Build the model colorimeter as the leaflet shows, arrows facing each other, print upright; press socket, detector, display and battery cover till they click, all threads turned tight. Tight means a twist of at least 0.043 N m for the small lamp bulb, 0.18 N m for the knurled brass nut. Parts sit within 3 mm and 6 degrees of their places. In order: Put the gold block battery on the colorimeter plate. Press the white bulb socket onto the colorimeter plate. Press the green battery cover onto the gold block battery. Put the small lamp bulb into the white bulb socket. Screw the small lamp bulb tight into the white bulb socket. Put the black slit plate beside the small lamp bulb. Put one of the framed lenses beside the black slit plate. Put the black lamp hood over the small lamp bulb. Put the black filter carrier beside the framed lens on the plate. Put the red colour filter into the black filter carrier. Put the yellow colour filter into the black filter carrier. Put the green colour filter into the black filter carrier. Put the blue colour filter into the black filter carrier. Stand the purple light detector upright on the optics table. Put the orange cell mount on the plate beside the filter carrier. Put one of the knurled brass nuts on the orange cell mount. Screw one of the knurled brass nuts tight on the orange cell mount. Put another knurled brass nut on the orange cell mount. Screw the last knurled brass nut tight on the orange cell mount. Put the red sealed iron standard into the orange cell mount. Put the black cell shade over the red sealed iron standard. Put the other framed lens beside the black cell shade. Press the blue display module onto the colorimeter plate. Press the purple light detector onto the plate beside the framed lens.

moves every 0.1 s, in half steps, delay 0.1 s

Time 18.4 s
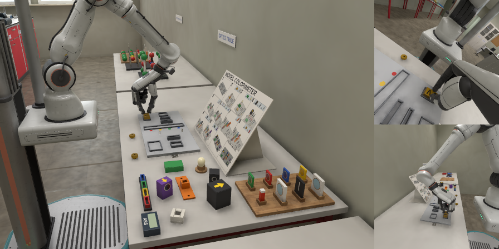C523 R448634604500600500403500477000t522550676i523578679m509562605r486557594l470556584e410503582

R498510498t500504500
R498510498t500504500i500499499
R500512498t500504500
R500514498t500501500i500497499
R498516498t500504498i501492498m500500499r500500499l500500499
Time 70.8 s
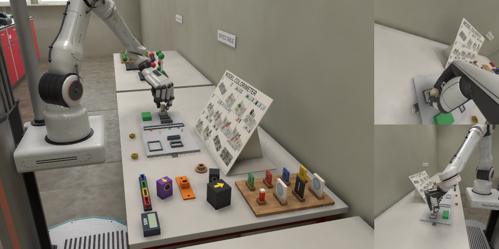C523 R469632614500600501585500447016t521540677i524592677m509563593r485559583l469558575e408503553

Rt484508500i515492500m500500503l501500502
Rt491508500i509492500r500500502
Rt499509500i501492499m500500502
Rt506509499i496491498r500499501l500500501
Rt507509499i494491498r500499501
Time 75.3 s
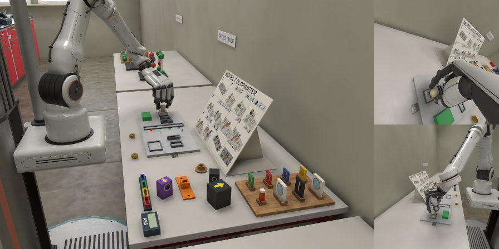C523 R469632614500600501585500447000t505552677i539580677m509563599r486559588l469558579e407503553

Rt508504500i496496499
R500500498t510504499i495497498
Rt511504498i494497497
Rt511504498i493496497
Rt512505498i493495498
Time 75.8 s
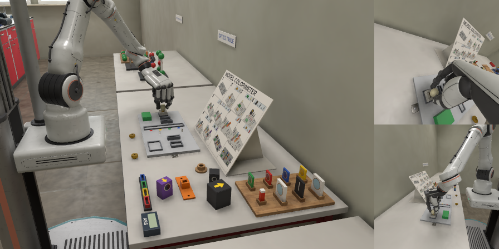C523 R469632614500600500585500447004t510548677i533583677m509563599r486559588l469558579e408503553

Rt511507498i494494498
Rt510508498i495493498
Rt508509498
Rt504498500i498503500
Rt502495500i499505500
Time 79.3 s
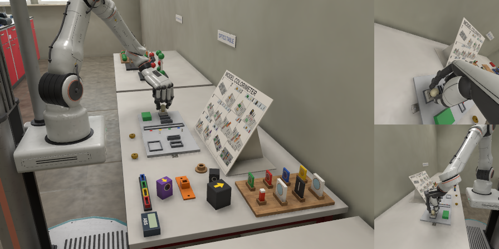C523 R469633614500600501585500447000t505551677i538579677m509563599r486559588l469558579e408503554

Rt509504499i495497498
Rt511505499i494497498
Rt512505498i493496497
Rt512506498i493495498
Rt511507498i494494498
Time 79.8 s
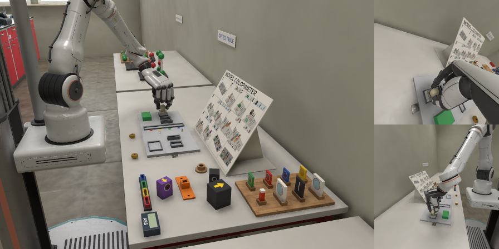C523 R469633614500600500585500447007t513546677i531585678m509563599r486559588l469558579e408503554

Rt509508498i495493498
Rt504500500i496501500
Rt502497500i498503500
Rt501495500i499505500
Rt498497500i503504500
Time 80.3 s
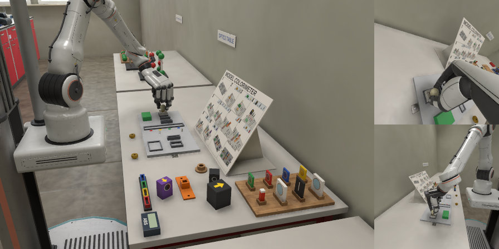C523 R469632614500600501585500447013t522542677i522589678m509563599r486559588l469558579e408503554

Rt491500500i510501500
Rt484505500i515496500
Rt484508500i515492500
Rt490509499i508492499
Rt499509499i501492499
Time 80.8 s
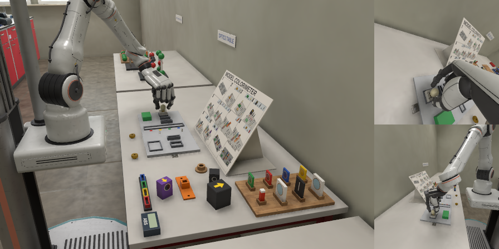C523 R469633614500600501585500447010t506544677i538588678m509563599r486559588l469558579e408503554

Rt506509499i496491498
Rt508509499i495491498
Rt508505500i496495499
Rt508504500i496496499
Rt509504499i495497498
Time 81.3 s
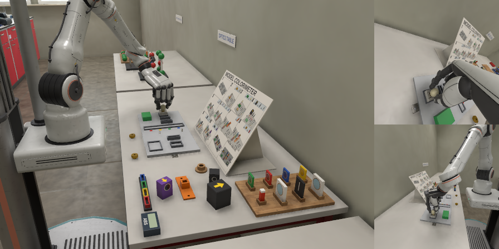C523 R469632614500600501585500447000t505551677i538580677m509563599r486559588l469558579e408503554

R500500498t510504499i494497498
Rt511505498i493497498
Rt512505498i493496498
Rt512507498i494495498
Rt510508498i495493498
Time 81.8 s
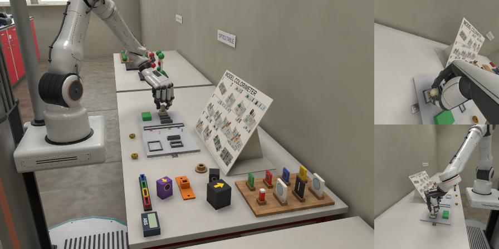C523 R469633614500600500585500447007t514545677i529585678m509563599r486559588l469558579e408503554

Rt508509498i496493498
Rt503499499i497502499
Rt502496499i499505499
Rt500496499i501505500
Rt494498500i507502500
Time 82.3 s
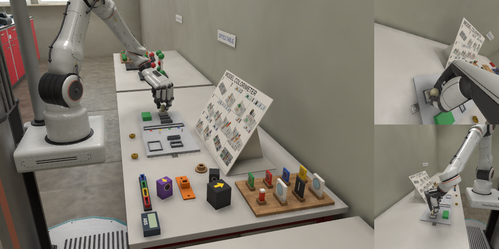C523 R469633614500600500585500447012t522542677i522589677m509563599r486559588l469558579e408503554

Rt486502500i513498500
Rt483507500i516493500
Rt487509500i511492500
Rt496509500i504492500
Rt504509500i498491499
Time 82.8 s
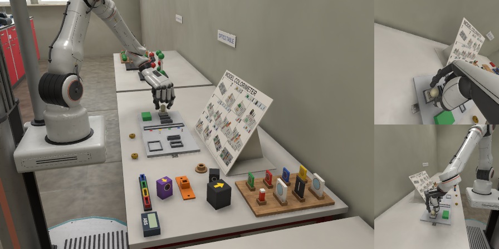C523 R469633614500600501585500447007t504546677i540586678m509563599r486559588l469558579e408503554

Rt508509499i495491498
Rt508506500
Rt508504499i496496498
Rt508504499i495497498
Rt509504499i494497498
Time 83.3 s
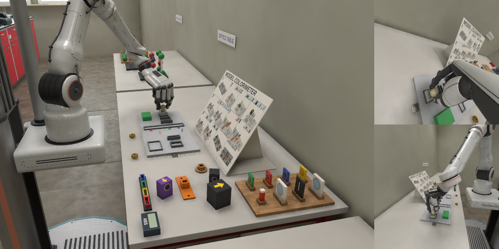C523 R469633614500600500585500447000t507551677i537580677m509563599r486559588l469558579e408503554

Rt511504498i494497498
Rt511505498i493496498
Rt512506498i493495498
Rt511508498i494494498
Rt510509498i496493498
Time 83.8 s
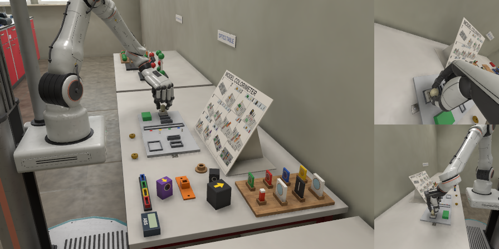C523 R469633614500600500585500447009t516545677i527586678m509563599r486559588l469558579e408503554

Rt504500500i497501500
Rt502497500i499504500
R500498500t501496499i500505499
Rt497497499i504503499
Rt489500500i510500500
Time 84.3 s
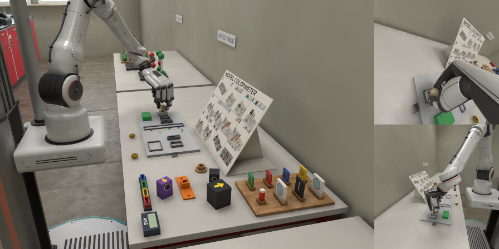C523 R469633614500600501585500447015t523541677i523591677m509563599r486559588l469558579e408503554

Rt483505500i515495500
Rt484509500i514492500
Rt492509500i507492500
Rt501509499i500492499
Rt506509499i495491498
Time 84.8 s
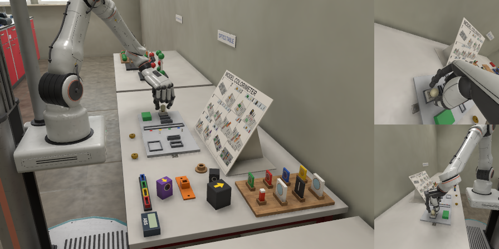C523 R469633614500600501585500447005t503548677i541584677m509563599r486559588l469558579e408503554

Rt507508499i495491498
Rt508505500i496495499
Rt508504500i496496499
Rt510504499i495497498
Rt511504499i494497498
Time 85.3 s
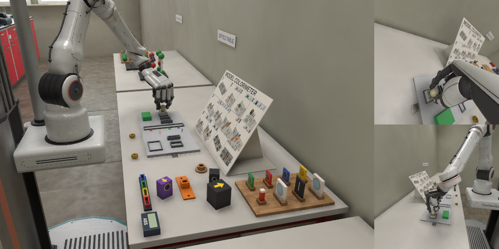C523 R469633614500600501585500447000t506550677i537581678m509563599r486559588l469558579e408503554

Rt512505498i493496497
Rt512506498i493495498
Rt511507498i493494498
Rt510508498i495493498
hold
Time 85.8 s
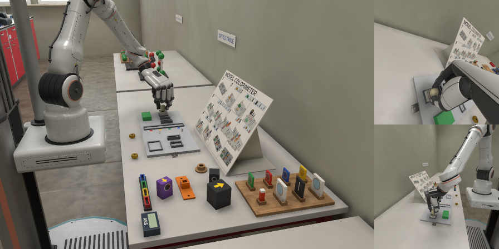C523 R469633614500600500585500447009t519544677i525587678m509563599r486559588l469558579e408503554

Rt502498499i498503499
Rt501495499i499505500
Rt499496500i501505500
R500500498t492498500i507502500
Rt485503500i514497500
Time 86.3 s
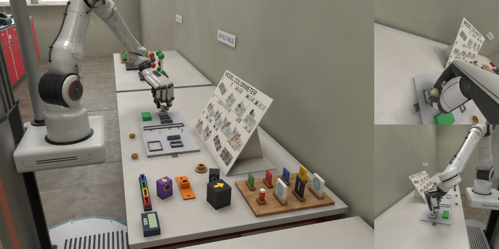C523 R469633614500600501585500447015t522540677i523591678m509563599r486559588l469558579e408503554

Rt483508500i516493500
Rt489509500i510492500
Rt498509499i503492499
Rt505509499i497491498
Rt508509499i495491498
